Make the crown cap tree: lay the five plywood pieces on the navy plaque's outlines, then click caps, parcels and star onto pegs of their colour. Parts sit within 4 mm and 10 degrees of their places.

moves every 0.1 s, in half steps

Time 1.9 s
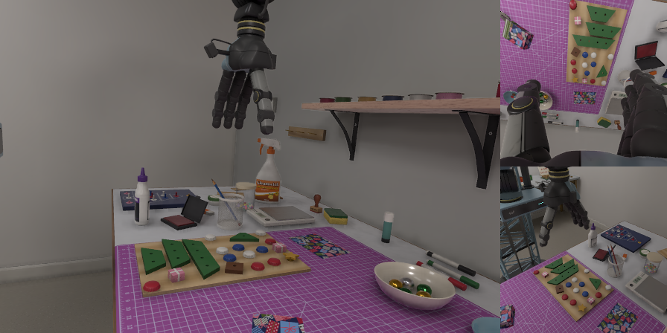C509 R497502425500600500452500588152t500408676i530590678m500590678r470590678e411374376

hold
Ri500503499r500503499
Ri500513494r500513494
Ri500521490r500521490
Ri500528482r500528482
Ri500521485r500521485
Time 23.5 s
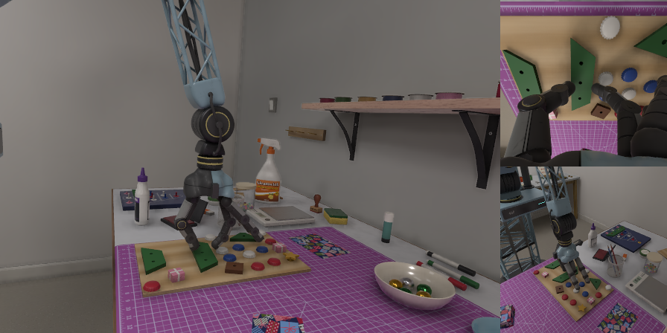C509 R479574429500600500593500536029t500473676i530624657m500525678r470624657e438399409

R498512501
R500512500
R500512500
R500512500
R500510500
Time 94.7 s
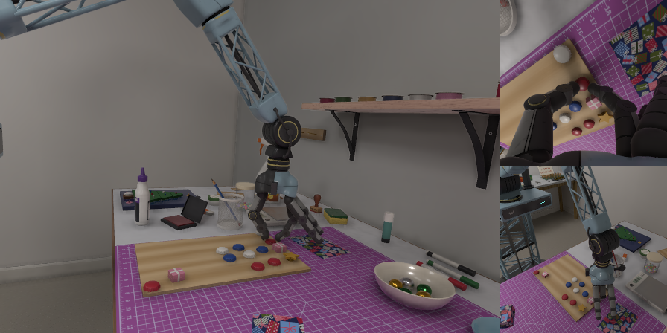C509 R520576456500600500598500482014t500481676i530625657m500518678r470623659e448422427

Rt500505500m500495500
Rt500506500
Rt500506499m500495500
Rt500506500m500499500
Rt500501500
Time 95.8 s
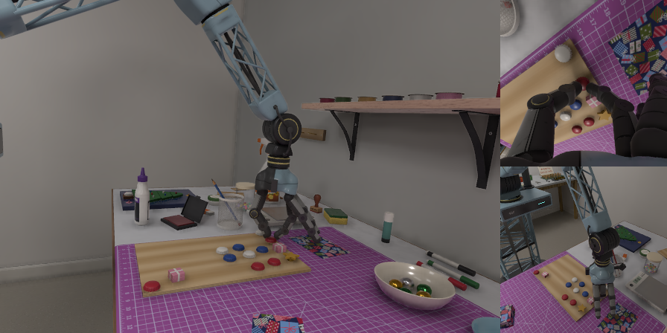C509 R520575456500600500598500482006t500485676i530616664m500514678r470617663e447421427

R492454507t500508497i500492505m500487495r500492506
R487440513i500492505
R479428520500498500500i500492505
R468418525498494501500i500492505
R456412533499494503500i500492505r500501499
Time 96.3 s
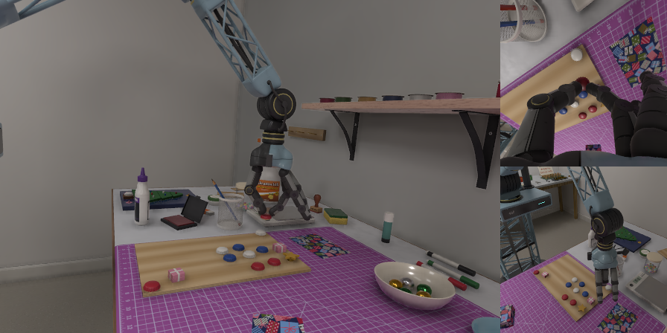C509 R516560459500600500599500483006t500485676i530604672m500514678r470607671e439410426

R447410543501494502500i500493504
R437416551500494500500
R430424557498492501500
R423434561498492501500
R420444564501492502500
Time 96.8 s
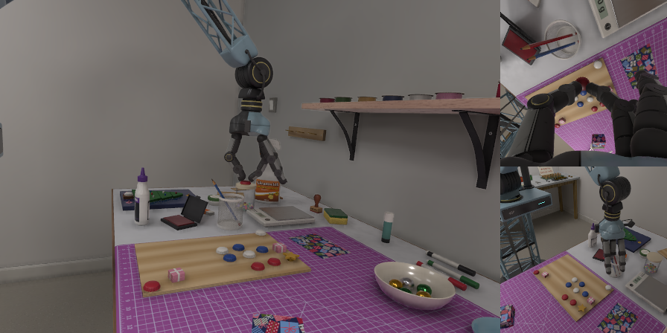C509 R498538473501600500599499490006t500485676i530598675m500514678r470604673e423397427

R416452566501494502500
R414462571499494503500
R411472574498494501500
R408480573500492500500
R408488573500492500500
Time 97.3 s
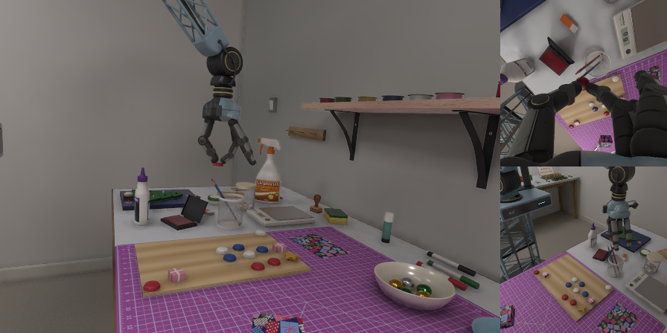C509 R476530491501600500600499496006t500485676i530598675m500514678r470604673e408390431

R408494573501492502500
R409502575501494502500
R408508573501494502500
R408514573501494502500
R408520573500492500500
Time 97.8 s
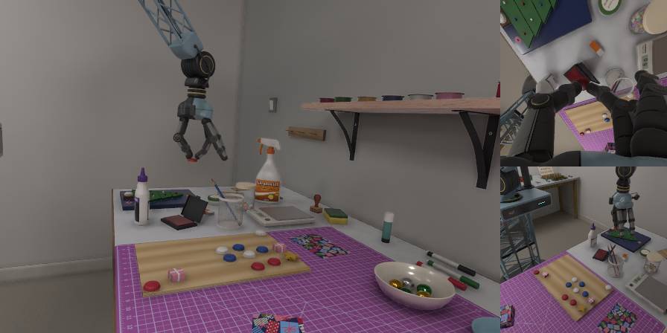C509 R452532509500600500600500501006t500485676i530598675m500514678r470604673e398390437

R410524572500492500500
R410526572500492500500
R412532571501494502500
R412536571503494501500
R413540569502494499500
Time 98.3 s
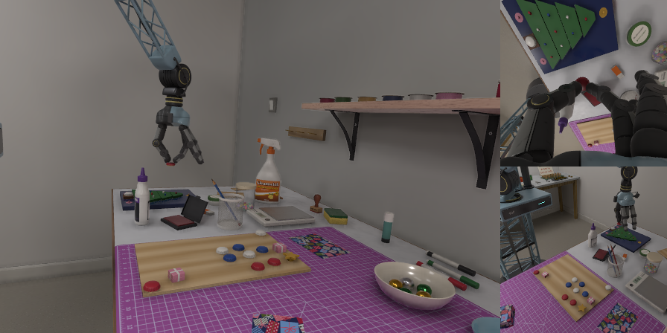C509 R430540527499600500600501507006t500485676i530598675m500514678r470604673e390395448

R415542568502492499500
R417546568500492500500
R418552565500494500500
R418554565500494500500
R418558565502494499500
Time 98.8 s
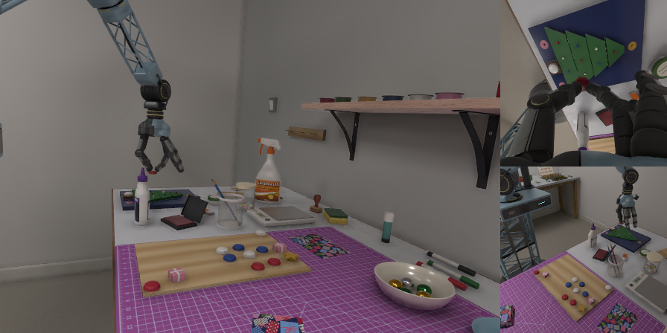C509 R409552544500600499599500513006t500485676i530598675m500514678r470604673e382405461

R423560561502492499500
R430560555502494499500
R440556547502494499500
R453550537
R466540524
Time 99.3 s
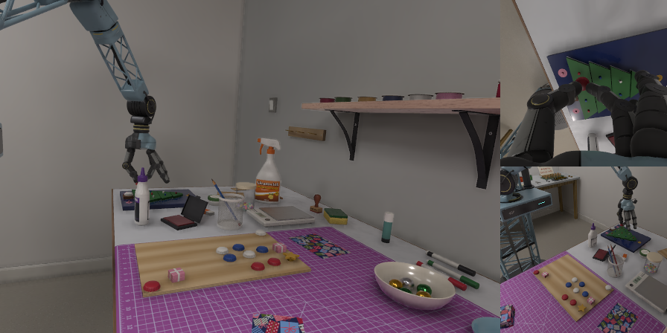C509 R394566556500600500598500518006t500485676i530598675m500514678r470604673e374418473

R482526515
R492514507
hold
R500502500
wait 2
R500502500
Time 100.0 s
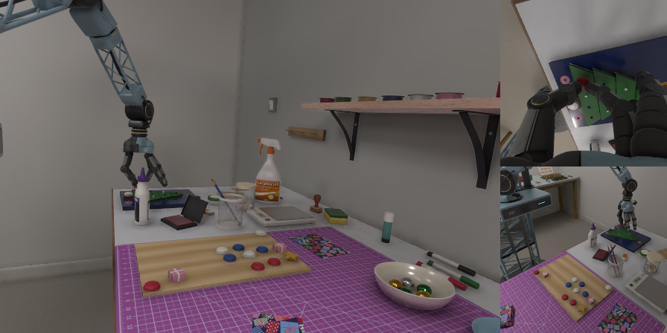C509 R392569557500600500598500518006t500485676i530598675m500514678r470604673e373421475

R500506500
R500508500
R500510500
R501510497
R501510497
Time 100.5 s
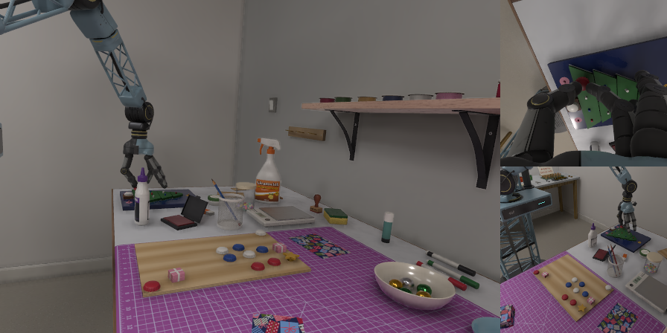C509 R392571557500600500598500518006t500485676i530598675m500514678r470604673e373422476

hold
hold
R500498500
hold
hold
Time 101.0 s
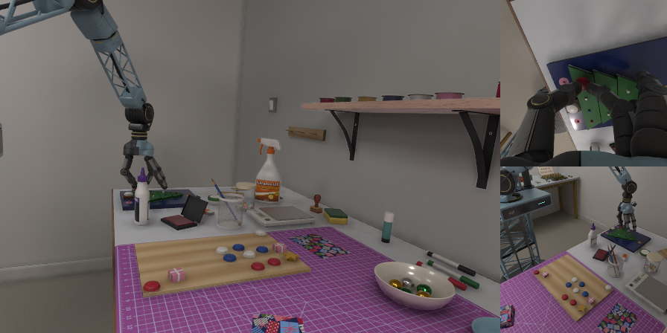C509 R392572557500600500598500518006t500485676i530598675m500514678r470604673e373422476

R500506500t500511495m500483492
R500512500t500512495i500499500m500482492
R500518500
R500526500i500499500r500504497
R499532498i500498501
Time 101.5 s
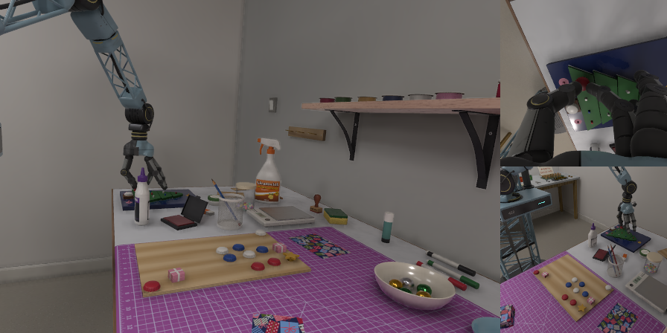C509 R392572557500600501598500518006t500485676i530596676m500514678r470603673e374423476

R499538498498500501500
hold
hold
R499526498r500506497
R499514498t500508497i500508496m500486495
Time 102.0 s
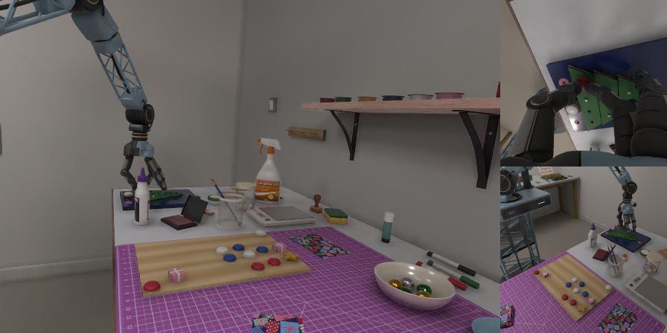C509 R392573557500600500598500518006t500485675i530595677m500514678r470602674e374424477

R499508498t500501499i500520488m500496498r500512492
R499500498t500496500i500521488m500502500r500515489
R501490497t500495500i500516489m500503500
R505478496t500494501i500514489m500504501
R511460490t500497501m500503501r500505496
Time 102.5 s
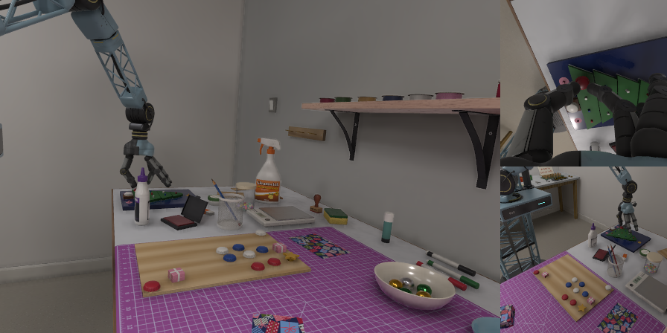C509 R392572557500600500598500518011t500482675i530616664m500516678r470616664e374422476

R522448484m500501500r500505496
R539438472r500505496
R556432460r500505495
R570430449r500504496
R578430442r500504496
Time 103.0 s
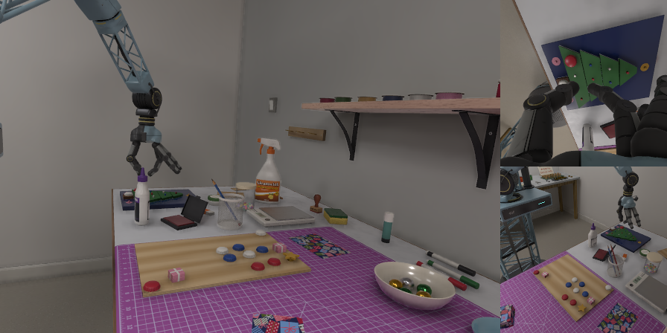C509 R401558551500600500598500518014t500480676i530624657m500518678r470621660e378410466

R585436440
R589440437
R590448436
R590450436
R592456434
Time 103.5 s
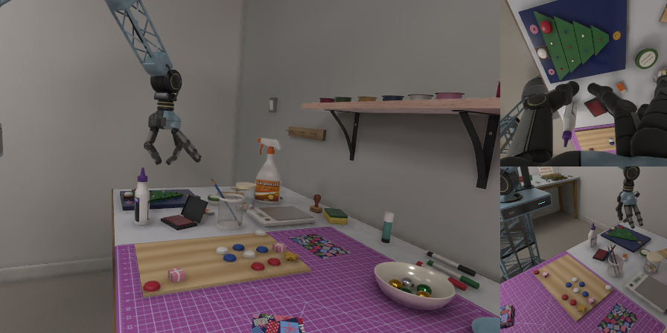C509 R425541534500600500598500518014t500480676i530624657m500518678r470621660e388398453

R593460431r500505496
R595464430
R597468432
R597474432r500501499
R597480430
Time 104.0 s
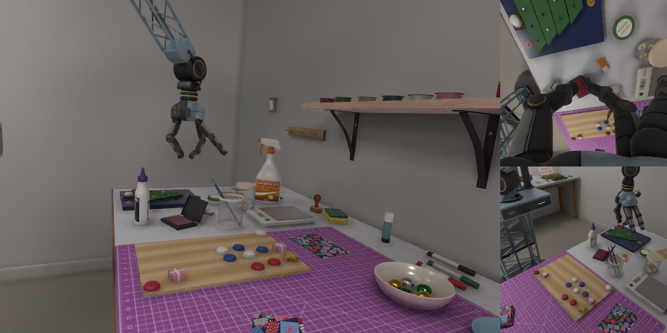C509 R449532517500600500598500518014t500480676i530624657m500518678r470625657e398393442

R599484429500498500500
R599490429
R601498429500500500500
R599506429
R599514429
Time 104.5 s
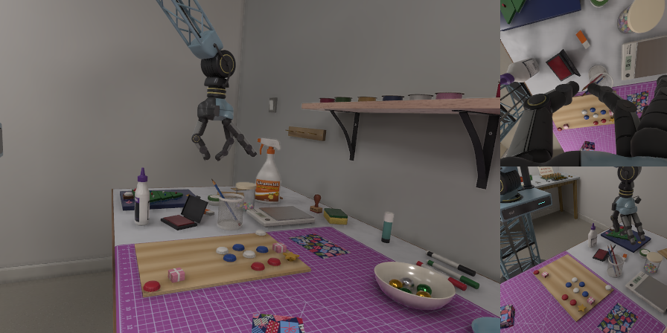C509 R474531500500600500598500518014t500480676i530624657m500518678r470625657e410392433

R597522430
R596534432
R592546434
R587558437
R580570442
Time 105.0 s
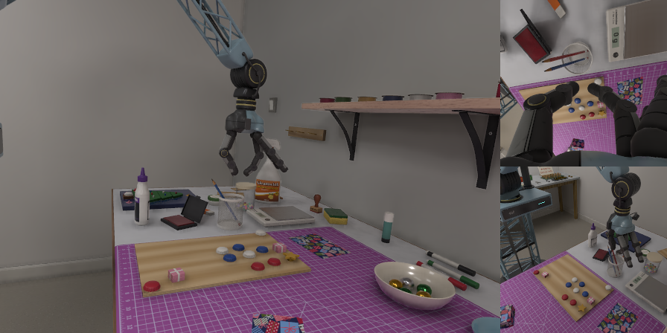C509 R497540483499600500598501518014t500480676i530624657m500518678r470625657e425399429

R571584449
R563592456
R547598465
R535594473
R522582482
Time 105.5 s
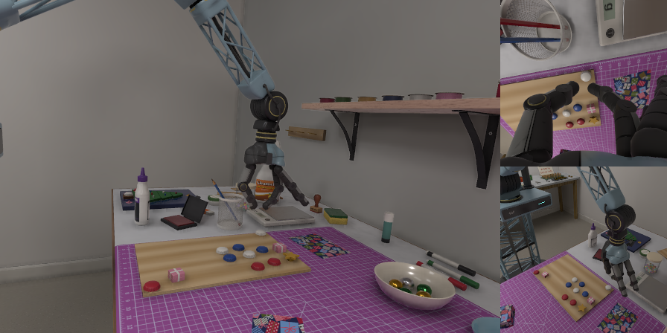C509 R512563473499600500598501518014t500480676i530624657m500518678r470625657e440414430

R515566489
R507546496
R502528499
R500512500
hold
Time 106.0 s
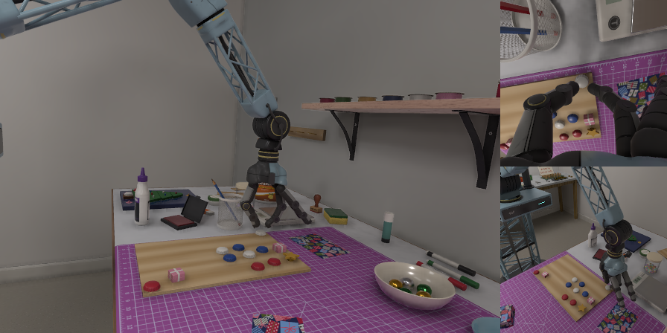C509 R514573472500600500598500518014t500480676i530624657m500518678r470625657e445421431

hold
hold
hold
R500504500500498500500
R500510500
R499512498
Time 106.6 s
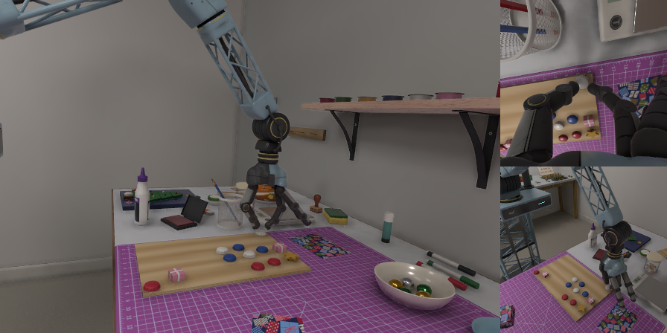C509 R514575472500600500598500519014t500480676i530624657m500518678r470625657e445422431

R499512498
R500510500
R500512500
R500512500
R500498500
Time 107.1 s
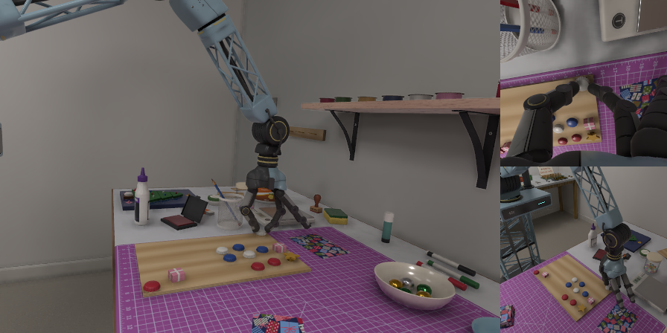C509 R514577471500600500598500519014t500480676i530624657m500518678r470625657e446423432

hold
hold
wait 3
Rt500503500m500498500
Rt500506500m500496500
Rm500496500
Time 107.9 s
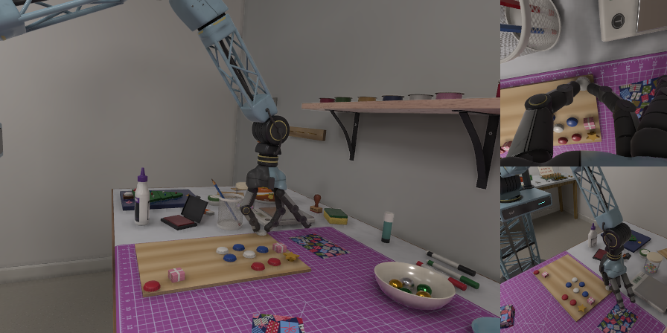C509 R514576471500600500598500519010t500483676i530624657m500516678r470625657e446423432

Rt500506499m500495500
Rt500506500m500499500
Rt500505500
Rt500501499m500497499
Rt500503498i500497502m500492497r500497503
R500500500t500504497i500493506m500490496r500494505
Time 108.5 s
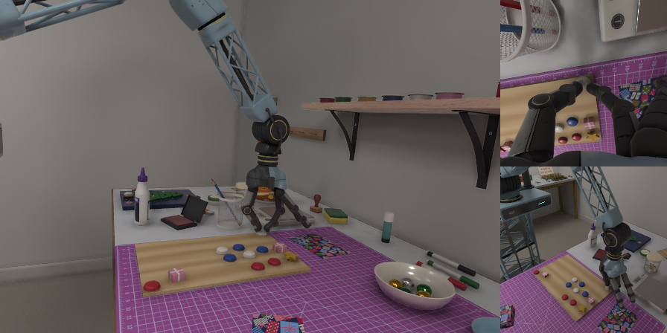C509 R514576471500600500598500519006t500486676i530622658m500515678r470624658e446423432

R500494500i500493506r500493506
R500482500t500506497i500493505m500490496r500493506
R499468503i500492506m500489496r500492506
R497456505t500507497i500492506m500487495r500492506
R493442511t500508497i500492505r500493505
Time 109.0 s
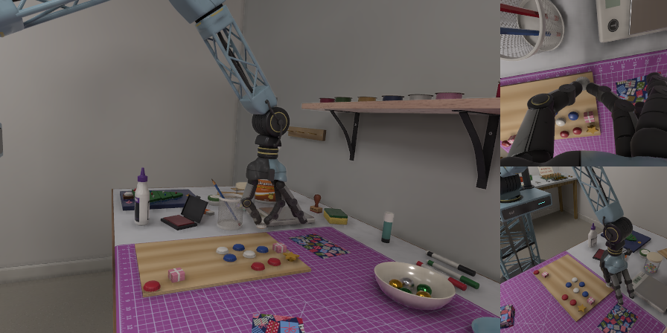C509 R514569472500600500598500519006t500486676i530611667m500515678r470612667e444419431

R489428516500498500500i500492505r500492505
R478414524i500492505r500493504
R466406532500496500500i500492505r500494504
R453406543500494500500i500492504r500494504
R439410550499494503500i500494503r500494503
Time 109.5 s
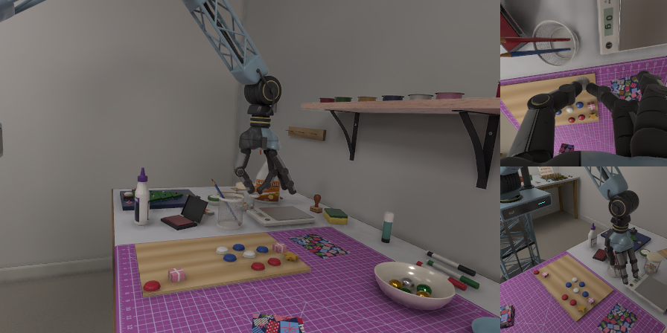C509 R505548480501600501597499522006t500486676i530599674m500515678r470603673e433406429

R430422555499494503500i500496502r500498501
R421432560498494501500i500496502r500499500
R411446563500494500500r500498501
R408454564500496500500
R405466563501496502500
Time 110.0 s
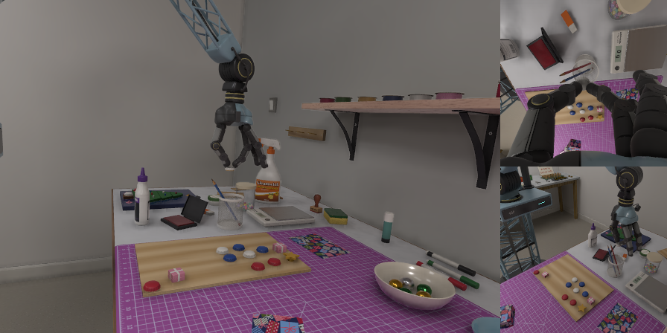C509 R487534493501600500597499526006t500486676i530595676m500515678r470600675e417396431

R401476563499494503500
R399486565499494503500
R397494564500494500500
R397502564500494500500
R396508562500494500500
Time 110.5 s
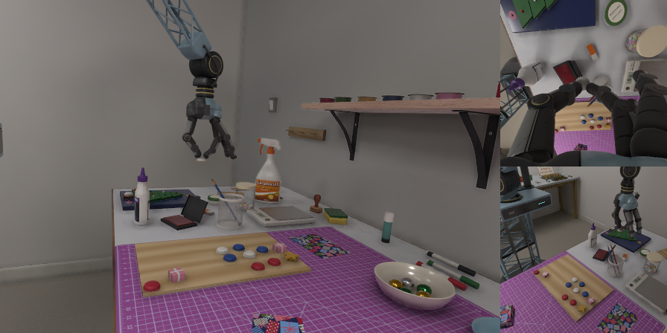C509 R459530511500600500595500531006t500486676i530595676m500515678r470599675e404392436

R399518563501494502500
R398526561501494502500
R400530561
R399534559500496500500
R403540558500494500500
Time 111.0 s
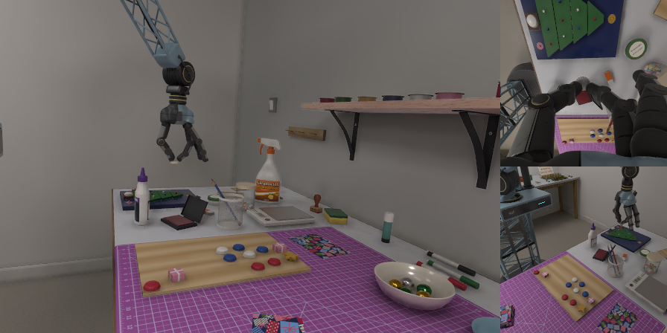C509 R436537524500600500594500535006t500486676i530595676m500515678r470599675e395394445

R405548557500494500500
R409552556500494500500
R408558554500494500500
R412564552502494499500
R417570549502494499500
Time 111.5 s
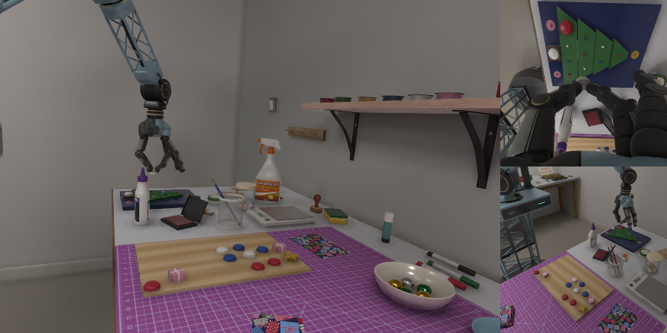C509 R413550538500600499592500540006t500486676i530595676m500515678r470599675e386403458

R426572544
R437568538503496501500
R451558529
R465548520
R479534513500498500500
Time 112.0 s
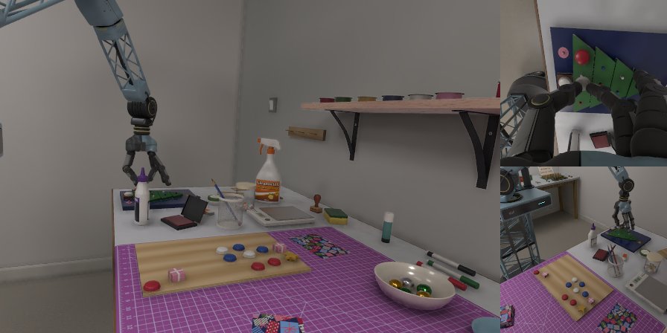C509 R397567547500600500591500542006t500486676i530595677m500515678r470599675e380414469

R490520508
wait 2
R500498500
R500500500
hold
R500502500
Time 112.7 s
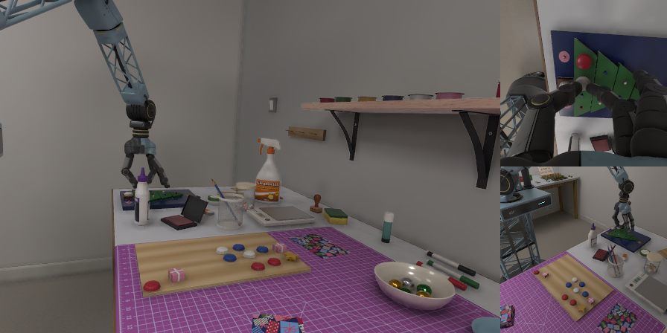C509 R396569548500600500590500543006t500486676i530595677m500515678r470599675e380416470

R500504500
R498508501
R500508500
R500510500
R502510499
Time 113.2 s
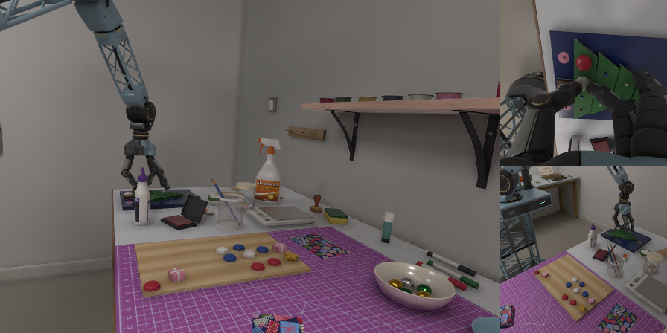C509 R396571548500600500590500543006t500486676i530595677m500515678r470599675e380417471

hold
R500502500
hold
hold
R499506498
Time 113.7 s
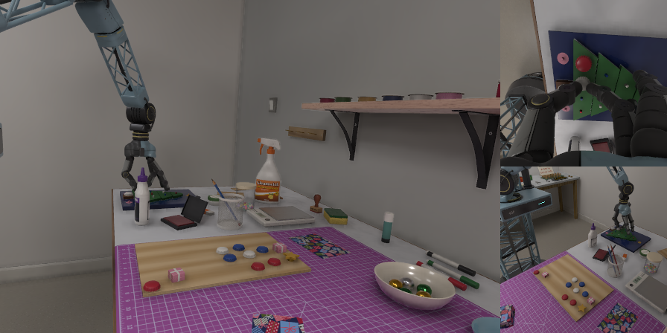C509 R396572548500600500590500543006t500486676i530595677m500515678r470599675e380418472

R499512498t500511496m500483493r500499500
R499518498t500512495m500482492
R500526500r500499500
R500532500r500497501
R499536498
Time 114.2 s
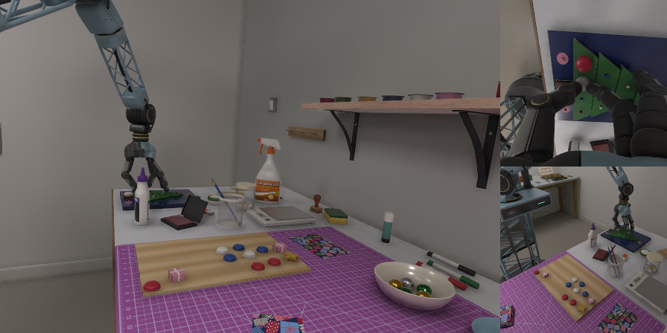C509 R396573548500600500590500543006t500485676i530595677m500515678r470597675e380418472

R499536498
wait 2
R499524498t500510496i500503498m500483494r500502499
R499514498t500504498i500514492m500491497r500514493
R499506498t500497500i500524486m500499500r500524486
R499500498t500495501i500521487m500503501r500522486
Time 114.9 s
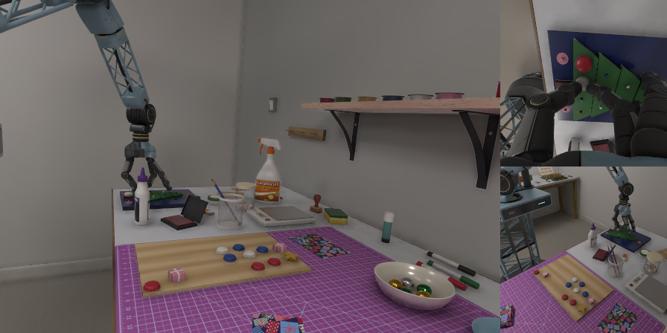C509 R396573548500600500590500543007t500485675i530612667m500515677r470612668e380418472

R501490497t500494501i500516489r500518486
R503478495t500494501i500507494m500504501r500509492
R509462491t500497500i500505496m500502500r500506495
R517450482t500499500i500505496
R530436469t500501500i500505496
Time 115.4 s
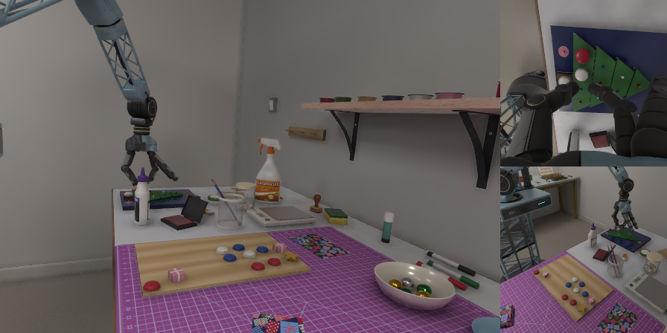C509 R399565545500600500590500543015t500479676i530622660m500518678r470625657e380413468

R542428456500498500500
R553424444500496500500
R561426436500496500500
R565432430500496500500m500499500
R571436428498496501500
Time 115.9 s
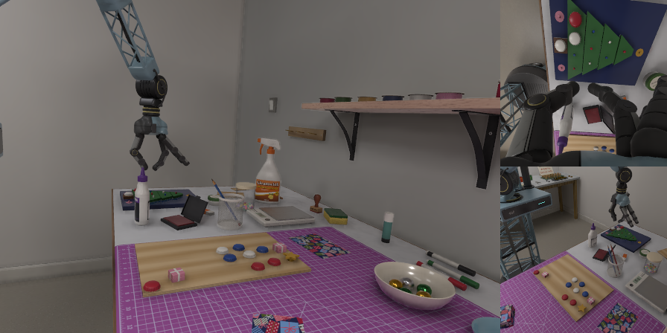C509 R413547531500600501589499546014t500480676i530625657m500518678r470625657e386398453

R572442425498494501500
R573448423
R575454420498496501500
R577458420498496501500
R578466419498494501500
